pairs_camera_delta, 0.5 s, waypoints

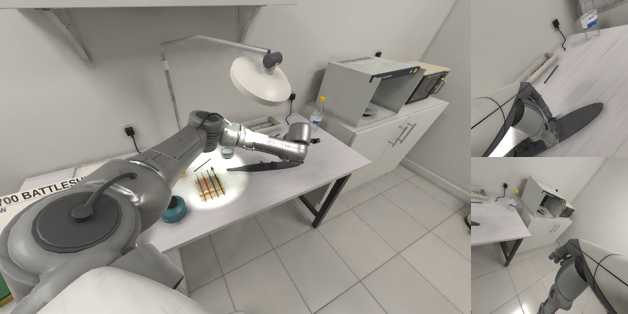R 559 74 326, 0 75 66, 57 -55 62, 104, tips 9 -10 133, 25 112 135, 7 113 135, -11 113 131. L 222 1 853, -1 75 66, 20 64 -74, 0, tips 18 -39 123, 19 -62 124, 7 -47 74, -11 -44 66. Base. Head 34 41. Camera 629, 0 -75 -66

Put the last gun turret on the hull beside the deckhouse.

R: position x=-1 y=+0 z=+0 | L: position x=+11 y=+15 z=+16 rotation rx=+0.5 ry=+1.4 rz=+0.0 thumb thumb_x=+0 thumb_y=-3 thumb_z=-1 index index_x=+0 index_y=+3 index_z=-1 middle middle_x=+0 middle_y=+0 middle_z=+1 ring ring_x=+0 ring_y=+0 ring_z=+1 | base forward=+0 left=+0 turn_left=+0.0
